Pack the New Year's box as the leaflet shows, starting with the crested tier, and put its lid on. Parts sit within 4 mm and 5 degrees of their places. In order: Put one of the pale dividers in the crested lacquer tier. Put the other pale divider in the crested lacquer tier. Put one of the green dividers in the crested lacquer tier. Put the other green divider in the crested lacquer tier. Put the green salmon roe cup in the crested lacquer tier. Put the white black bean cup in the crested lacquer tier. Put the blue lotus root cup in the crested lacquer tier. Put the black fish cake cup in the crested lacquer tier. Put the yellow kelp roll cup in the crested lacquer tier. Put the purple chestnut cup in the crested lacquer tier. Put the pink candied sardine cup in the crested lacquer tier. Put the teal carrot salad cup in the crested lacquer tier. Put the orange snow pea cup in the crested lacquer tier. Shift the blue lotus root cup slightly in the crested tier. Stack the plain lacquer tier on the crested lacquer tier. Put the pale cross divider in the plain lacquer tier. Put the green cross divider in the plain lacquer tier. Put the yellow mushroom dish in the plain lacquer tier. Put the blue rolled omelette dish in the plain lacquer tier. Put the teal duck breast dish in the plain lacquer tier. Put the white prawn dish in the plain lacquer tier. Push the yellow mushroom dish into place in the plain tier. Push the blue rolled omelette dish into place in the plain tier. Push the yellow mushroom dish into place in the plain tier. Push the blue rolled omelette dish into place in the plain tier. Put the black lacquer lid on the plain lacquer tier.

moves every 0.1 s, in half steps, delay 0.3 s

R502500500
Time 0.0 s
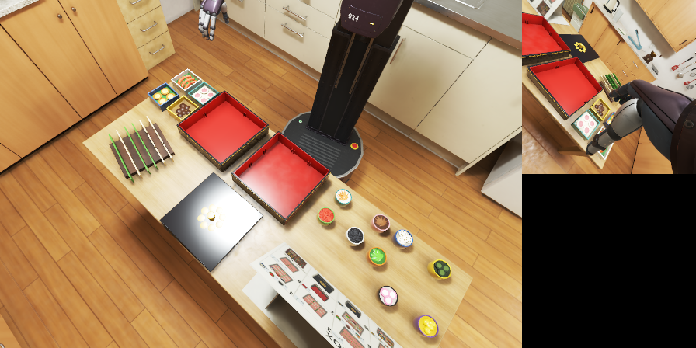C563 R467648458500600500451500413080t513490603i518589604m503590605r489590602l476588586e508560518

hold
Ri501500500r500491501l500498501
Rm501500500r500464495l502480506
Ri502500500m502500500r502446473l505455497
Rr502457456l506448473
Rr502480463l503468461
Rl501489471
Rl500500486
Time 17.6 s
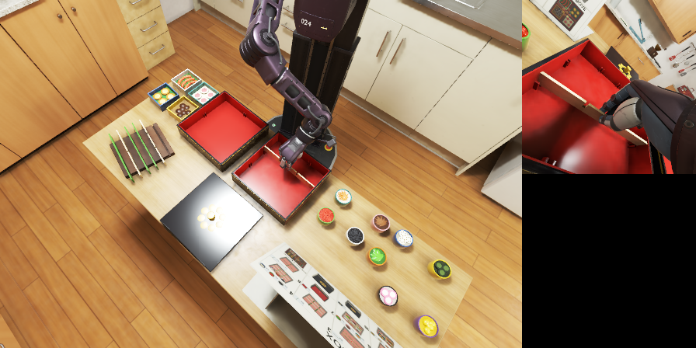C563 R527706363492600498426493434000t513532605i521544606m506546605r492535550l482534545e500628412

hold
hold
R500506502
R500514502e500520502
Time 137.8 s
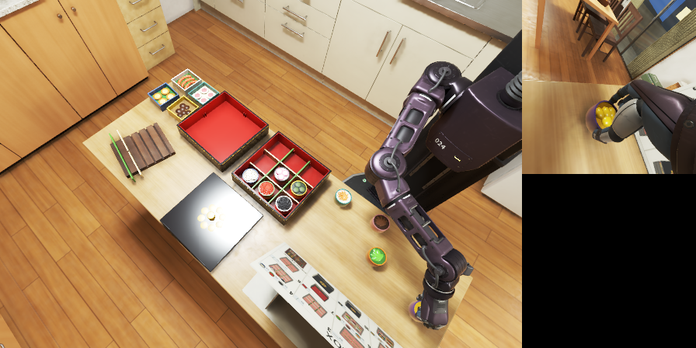C563 R612708259500600500504500400032t513508605i513569606m505537553r491534548l482534543e582660343

B495481500
hold
hold
hold
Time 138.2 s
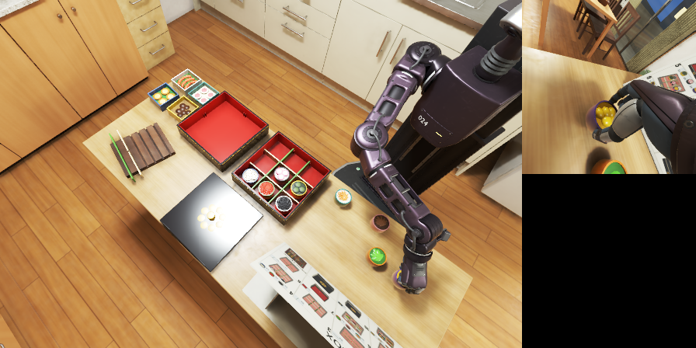C563 R607708274501600500504500400032t513508605i513569606m505537553r492535547l482535543e578660358

hold
R499496504500500500500
hold
hold
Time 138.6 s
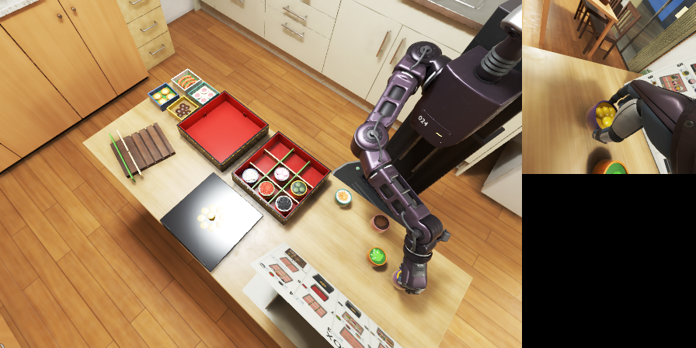C563 R607709273500600500504500400032t513508605i513569606m505537553r492535547l482535543e578660358

hold
R502480502
R500456502
R493432507
R485418517
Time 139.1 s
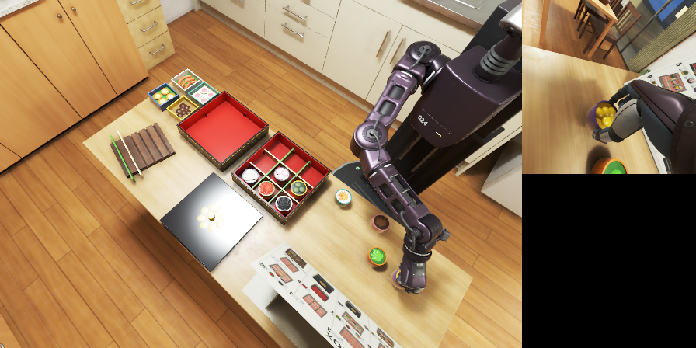C563 R607708273501600501504501400032t513508605i513569606m505537553r492535547l482535543e578659358

R465420536
R446434554e439456551
R431460569e430466567
R424482577e432482575
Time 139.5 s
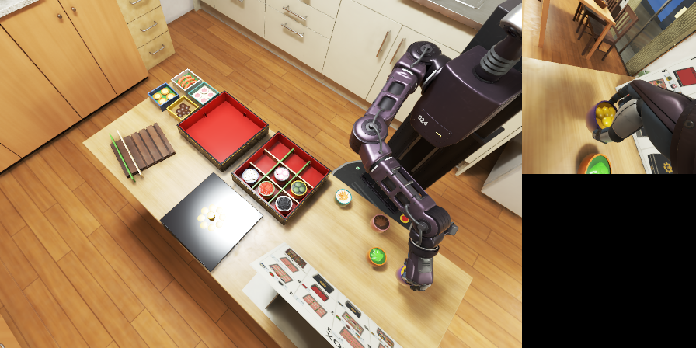C563 R605694276500600500504500400032t513508605i513569606m505537553r492535547l482535543e572652361

R422496579e434498587
R422498577
R422500577
R422500579500500500500
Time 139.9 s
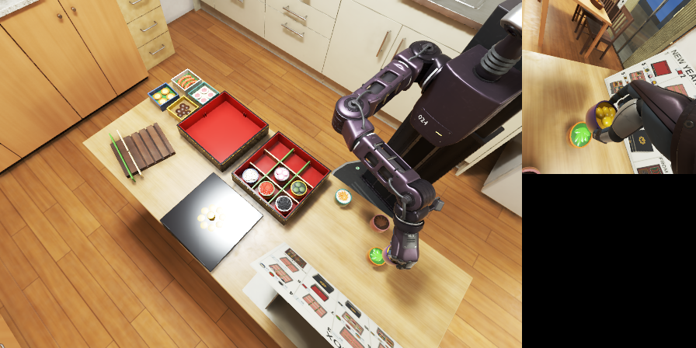C563 R590687290500600500504500400032t513508605i513569606m505537553r492535547l482535543e558647376

R422500579
R422500577e470500594
R422500577
R422500577
